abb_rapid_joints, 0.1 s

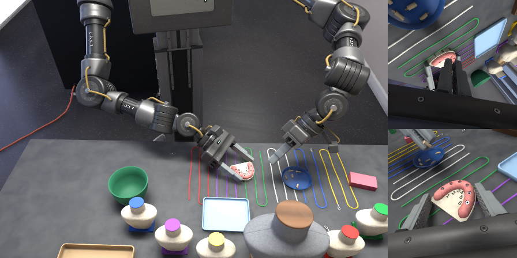R joints 45 12 -72 81 -9 -25 -129, 616 99 19, 58 69 -43, 76 -65 0, 73. L joints 75 33 -81 67 -57 19 -15, 648 171 79, 11 -65 -75, 61 -56 57, 4. Torso joints 776. Camera 1187 -133 759, -71 11 -69, 17 99 -2
T_ROB_R: MoveAbsJ [44.6,12.1,-72.0,81.2,-9.4,-25.2,-129.1], vmax, fine, tool0;
T_ROB_R: g_MoveTo 72.9;
T_ROB_L: MoveAbsJ [74.8,33.1,-81.2,67.5,-57.4,18.6,-15.4], vmax, fine, tool0;
T_ROB_L: g_MoveTo 4.0;
Set_torso [775.9];

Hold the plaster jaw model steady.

T_ROB_R: MoveAbsJ [44.6,12.1,-72.0,81.1,-9.4,-25.1,-129.1], vmax, fine, tool0;
T_ROB_R: g_MoveTo 60.8;
T_ROB_L: MoveAbsJ [75.5,29.3,-80.9,61.7,-62.4,21.6,-7.8], vmax, fine, tool0;
T_ROB_L: g_MoveTo 3.9;
